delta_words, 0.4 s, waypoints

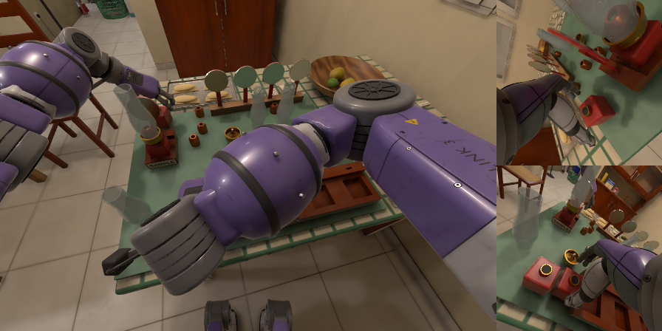R -103 387 140, 0 100 0, -21 0 98, 77, tips 15 1 124, 24 93 126, 6 93 125, -10 40 67. L -318 386 517, -18 90 41, -98 -16 -8, 92, tips 15 7 124, 24 -100 126, 6 -101 125, -10 -40 66. Base. Head 0 55. Camera 486, 0 82 57, 100 0 0

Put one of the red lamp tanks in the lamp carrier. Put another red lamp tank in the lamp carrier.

R down 11 close 10t500506500i500496500m500495500r500500500 L down 19 tipaway 0 close 14t500490500i500509500m500509500r500501500 B500500500
